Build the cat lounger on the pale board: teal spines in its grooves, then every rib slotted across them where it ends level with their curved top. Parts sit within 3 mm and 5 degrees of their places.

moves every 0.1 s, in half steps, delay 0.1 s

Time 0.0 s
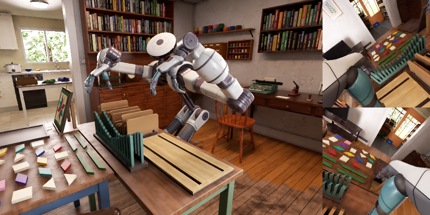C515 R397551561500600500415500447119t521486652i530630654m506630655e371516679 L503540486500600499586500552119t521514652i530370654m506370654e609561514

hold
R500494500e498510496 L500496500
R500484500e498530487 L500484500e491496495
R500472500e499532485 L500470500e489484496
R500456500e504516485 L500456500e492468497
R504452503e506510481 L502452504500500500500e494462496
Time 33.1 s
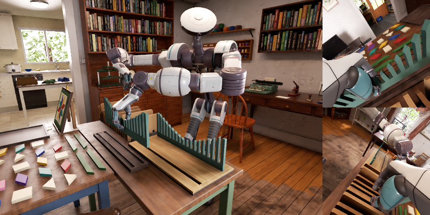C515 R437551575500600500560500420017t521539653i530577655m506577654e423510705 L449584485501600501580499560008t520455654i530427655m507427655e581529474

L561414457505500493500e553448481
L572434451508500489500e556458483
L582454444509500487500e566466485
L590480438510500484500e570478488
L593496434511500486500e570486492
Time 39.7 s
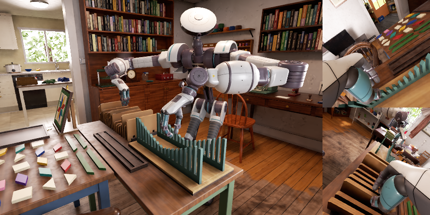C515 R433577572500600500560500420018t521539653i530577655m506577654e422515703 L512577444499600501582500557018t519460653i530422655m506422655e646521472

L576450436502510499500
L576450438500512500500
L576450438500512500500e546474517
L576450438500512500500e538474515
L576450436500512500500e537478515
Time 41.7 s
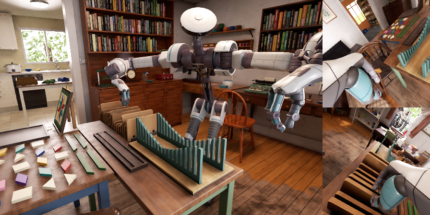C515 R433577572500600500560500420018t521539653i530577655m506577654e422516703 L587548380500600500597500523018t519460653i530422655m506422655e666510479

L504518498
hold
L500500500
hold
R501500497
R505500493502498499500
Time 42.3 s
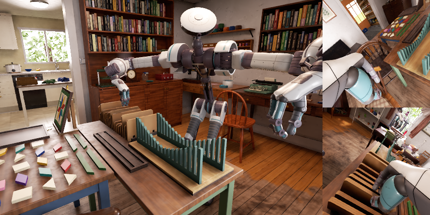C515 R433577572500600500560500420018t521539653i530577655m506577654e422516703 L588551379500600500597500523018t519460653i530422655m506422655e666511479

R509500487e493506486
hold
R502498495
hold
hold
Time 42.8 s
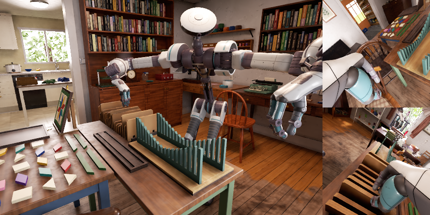C515 R435577570500600501561500420018t521539653i530577655m506577654e421517701 L588551379500600500597500523018t519460653i530422655m506422655e666511479

R499512503
R499524503499500503500
R501530502
R501528502
R500528500
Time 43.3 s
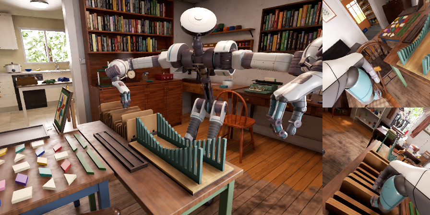C515 R435581571499600500561501420018t521539653i530577655m506577654e421517701 L588551379500600500597500523018t519460653i530422655m506422655e666511479

R500524500
R500514500
hold
hold
Rt501508500i500496500m500496500
hold
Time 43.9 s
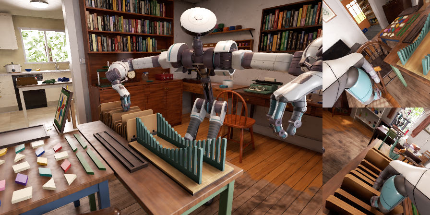C515 R435586571499600500560500420018t521539653i530577655m506577654e421518701 L588551379500600500597500523018t519460653i530422655m506422655e666511479

hold
Rt500506500i500497500m500497500
R500502500t500510499i500496499m500496500
Rt500514498i501494499m500495500
Rt501516497i501493498m500494499
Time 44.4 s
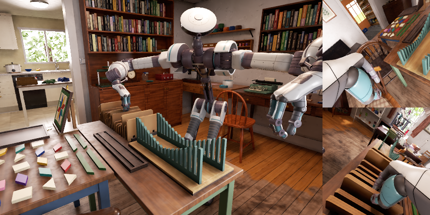C515 R435586571499600500561500420009t522545654i530574655m506574655e421518701 L588551379500600500597500523018t519460653i530422655m506422655e666511479

Rt501518495i500492497m500492497
Rt500515495i499490496m500491495
hold
hold
hold
R500486500
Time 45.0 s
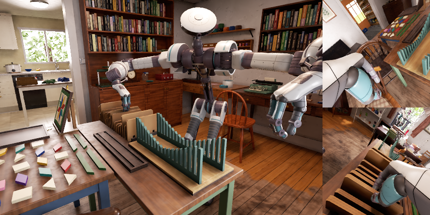C515 R435586571499600500561500420008t521546654i530574655m505574655e421518701 L588551379500600500597500523018t519460653i530422655m506422655e666511479

R500468500
R500452500
R500438500
R499420498
R502406495
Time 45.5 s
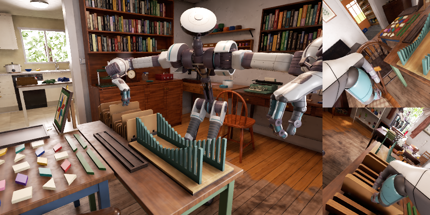C515 R435574571499600500561501420008t521546654i530574655m505574655e421516701 L588551379500600500597500523018t519460653i530422655m506422655e666511479

R511400486
R520402472499502498500
R533414455e478512442
R543428439e472520420
R552446425e470528403
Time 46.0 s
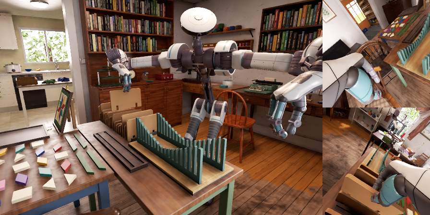C515 R440549564500600500560500420008t521546654i530574655m505574655e418516695 L588551380500600500597500523018t519460653i530422655m506422655e666511479

R559462420e473530395
R562468418e477526386
R562466418e482520386
R562466418500502500500e487512384
R562466418e493506385
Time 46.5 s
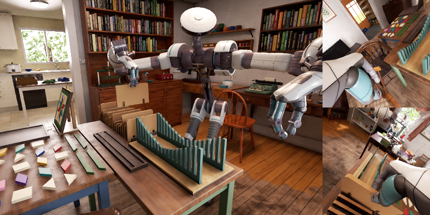C515 R457538540500600501560501420008t521546654i530574655m505574655e410523659 L588551379500600500597500523018t519460653i530422655m506422655e666511479

R562468418e498502387
R561470416497500499500e503500389
R561484416e510502393
R561500416e513504400
R560524422
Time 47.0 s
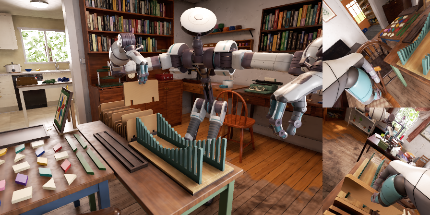C515 R472532520500600501559500420008t521546654i530574655m505574655e411524635 L588551379500600500597500523018t519460653i530422655m506422655e666511479

R556544428
R543554443
R531554458497502499500
R515546477
R506536490
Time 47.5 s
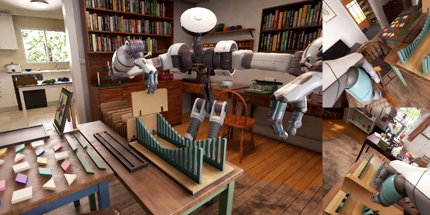C515 R484544503500600501559500419008t521546654i530574655m505574655e416529616 L588551379500600500597500523018t519460653i530422655m506422655e666511479

R502520499
hold
hold
hold
hold
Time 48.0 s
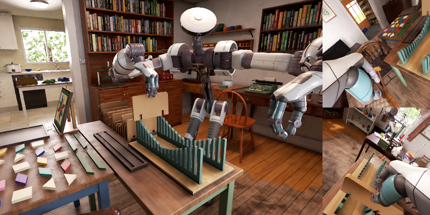C515 R485547503501600500559500419008t521546654i530574655m505574655e416532616 L588551379500600500597500523018t519460653i530422655m506422655e666511479

R508502498506494504500
R513504496511490508500
R512506496
R504508498504498503500
R501516502
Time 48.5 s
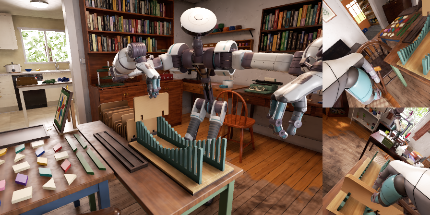C515 R486549503497600505562506422008t521546654i530574655m505574655e417531611 L588551379500600500597500523018t519460653i530422655m506422655e666511479

R499520503
R500524500
R499526498e499506507
R502538499
R500548500
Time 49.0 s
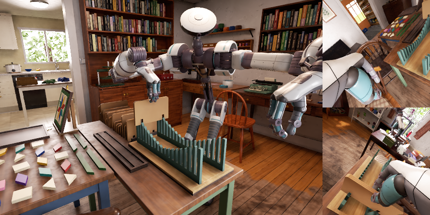C515 R486555503496600505562506422008t521546655i530574655m505574655e418533612 L588551379500600500597500523018t519460653i530422655m506422655e666511479

R500560500
R498566501
R501566502
R500556500
R500544500
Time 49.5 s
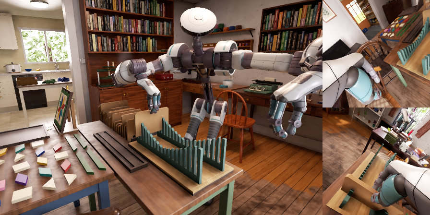C515 R486571503497600505562506422008t521546655i530574655m505574655e419541615 L588551379500600500597500523018t519460653i530422655m506422655e666511479

R500534500e502510508
R500530500e501506506
R500530500
R500530500
R500526500
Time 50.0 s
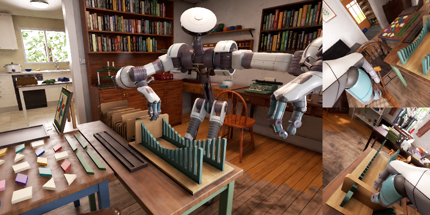C515 R486580503497600505562506422008t521546655i530574655m505574655e420545617 L588551379500600500597500523018t519460653i530422655m506422655e666511479

R500516500
hold
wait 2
Rt497489499i500505500m500508500
Rt498490499i500508500m500509499
Rt499491499i500508500
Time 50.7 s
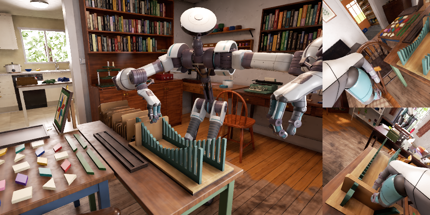C515 R486583502497600505562506422009t521545654i530575655m505574655e420546618 L588551379500600500597500523018t519460653i530422655m506422655e666511479

Rt499494499m500503500
R500502500t499501500i500499500m500498501
Rt499503500i500497500m501497501
Rt500504500
Rt500503500
